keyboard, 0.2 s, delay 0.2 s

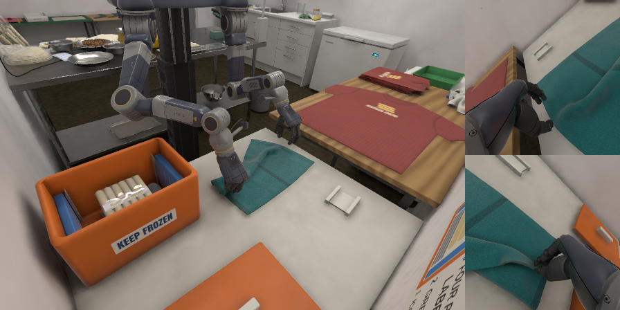R 28 566 543, -13 98 14, 66 19 -72, 0, tips 13 37 126, 24 46 124, 6 50 127, -10 43 56, -22 42 51. L 247 537 803, 2 100 -1, -67 2 75, 44, tips 15 -18 125, 24 -76 125, 6 -76 125, -10 -40 66, -21 -39 60. Base. Camera 597, 3 62 78, 100 -5 0

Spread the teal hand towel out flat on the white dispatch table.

R> a1 r1 w1
